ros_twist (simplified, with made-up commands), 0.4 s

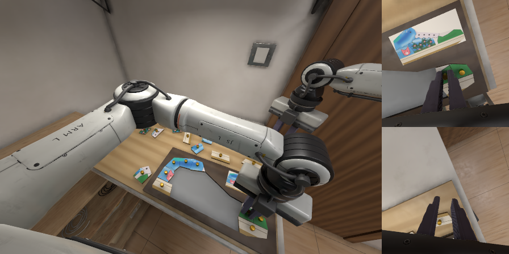R 535 -211 95, 0 0 -100, -69 -72 0, 24. L 298 -112 42, 0 0 -100, -39 -92 0, 11. Base. Camera 151 20 463, 72 18 -67, 24 -97 0

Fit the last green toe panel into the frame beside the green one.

right_twist: {linear: {x: 0.000, y: 0.000, z: 0.000}, angular: {x: 0.00, y: 0.00, z: 0.00}}
right_gripper: {position: 0.024}
left_twist: {linear: {x: 0.000, y: 0.000, z: 0.001}, angular: {x: 0.01, y: 0.00, z: 0.00}}
left_gripper: {position: 0.024}
cmd_vel: {linear: {x: 0.000, y: 0.000}, angular: {z: 0.000}}
